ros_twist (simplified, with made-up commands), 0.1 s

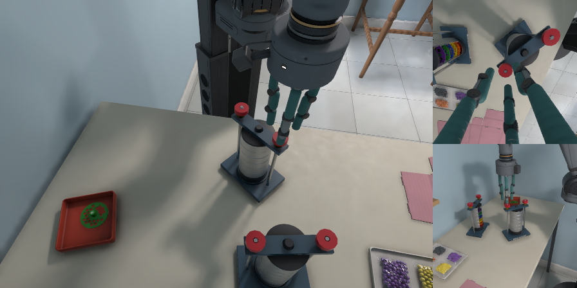R 454 -263 258, -1 0 -100, -98 -22 1, 42. Base. Camera 668 -539 657, -50 30 -81, 54 84 -2

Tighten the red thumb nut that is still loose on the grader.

twist: {linear: {x: 0.000, y: 0.000, z: 0.000}, angular: {x: 0.00, y: 0.01, z: 0.05}}
gripper: {position: 0.042}
cmd_vel: {linear: {x: 0.000, y: 0.000}, angular: {z: 0.00}}
